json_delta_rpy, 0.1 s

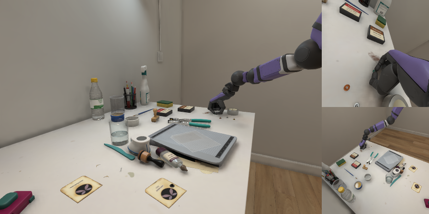R 454 -348 -5, -3 11 -99, 91 -41 -7, 0, tips 18 38 104, 20 56 103, 7 35 83, -9 30 75, -17 31 66. Base. Camera 264 610 282, 48 -84 -25, -87 -49 -2

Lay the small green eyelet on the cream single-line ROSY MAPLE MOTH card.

{"arm": {"middle": {"middle_x": 0.0, "middle_y": 0.0, "middle_z": -1.1}, "ring": {"ring_x": 0.0, "ring_y": -0.2, "ring_z": -0.9}}}
